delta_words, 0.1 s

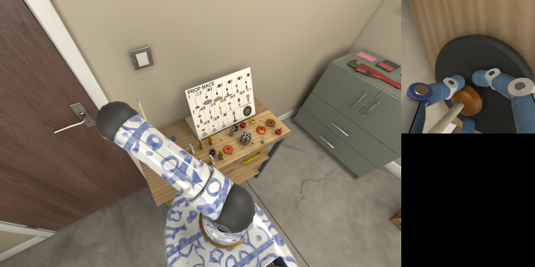R -237 828 529, -14 85 51, -30 46 -84, 49, tips 0 -14 148, 18 4 145, -56 33 147. Base. Head -29 54. Camera 867, 0 81 58, 100 0 0

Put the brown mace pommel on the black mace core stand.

R left 1 tipaway 0 close 4t500509501i502506504m502499501 B500500500 E500500
